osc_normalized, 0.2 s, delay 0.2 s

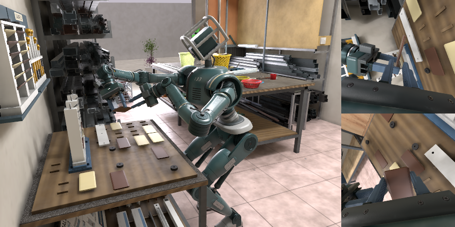R 552 54 194, -20 53 -83, 79 -42 -46, 57. L 482 57 211, 80 -41 -44, -20 51 -83, 22. Base. Camera 704 1266 532, -31 -90 -30, -94 34 -3

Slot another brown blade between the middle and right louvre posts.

[0.000, 0.000, 0.000, 0.000, 0.000, 0.000, 0.18, 0.000, 0.000, 0.000, 0.000, 0.000, 0.000, 0.60, 0.000, 0.000, 0.000]
